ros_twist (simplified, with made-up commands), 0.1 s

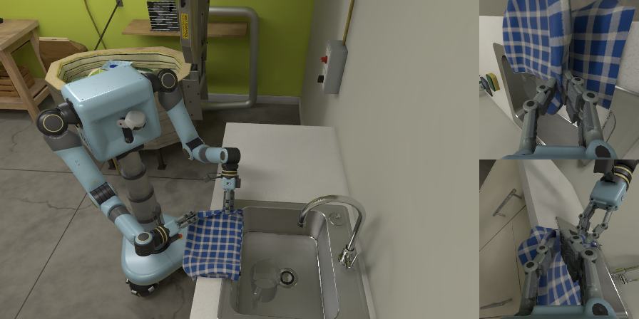R 502 38 979, -9 98 -20, 58 21 79, 3. L 575 153 979, 44 -45 -78, -56 54 -63, 4. Camera 1243 -339 2031, -56 47 -68, 65 76 -1

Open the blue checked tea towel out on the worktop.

right_twist: {linear: {x: -0.031, y: 0.040, z: -0.070}, angular: {x: 0.11, y: 0.01, z: 0.25}}
right_gripper: {position: 0.000}
left_twist: {linear: {x: -0.043, y: 0.029, z: -0.066}, angular: {x: 0.00, y: 0.00, z: 0.00}}
left_gripper: {position: 0.000}
